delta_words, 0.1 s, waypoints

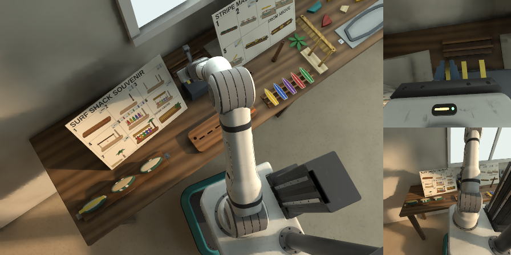R -45 1092 587, -36 85 40, 81 7 58, 11. Base. Camera 1184, -1 96 30, 100 1 0

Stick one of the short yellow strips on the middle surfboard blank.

R right 7 up 29 near 16 cw 6 tipright 1 close 2 B500500500
